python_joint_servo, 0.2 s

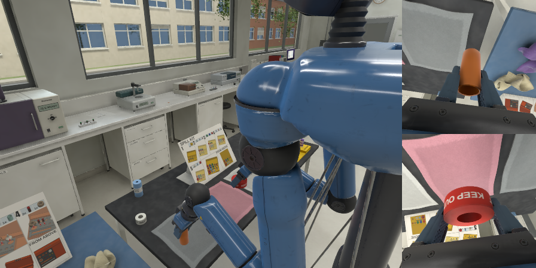R joints -4 -21 135 -2 -83 4, 410 -196 187, 53 -1 -85, 0 100 0, 75. L joints -4 -18 137 -1 -95 3, 389 202 191, 41 -1 -91, 1 100 -1, 33. Torso joints 817. Base. Camera -91 599 832, 63 -67 -39, -74 -67 -3
right.servo_j([-0.075, -0.359, 2.358, -0.042, -1.446, 0.072])
right.gripper.move(0.075)
left.servo_j([-0.073, -0.317, 2.394, -0.024, -1.658, 0.060])
left.gripper.move(0.033)
torso.move(0.817)
base.move(0.000, 0.000, 0.000)

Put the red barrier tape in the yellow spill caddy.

right.servo_j([-0.074, -0.358, 2.358, -0.041, -1.446, 0.071])
right.gripper.move(0.069)
left.servo_j([-0.074, -0.317, 2.393, -0.025, -1.658, 0.060])
left.gripper.move(0.027)
base.move(-0.001, -0.015, 0.000)
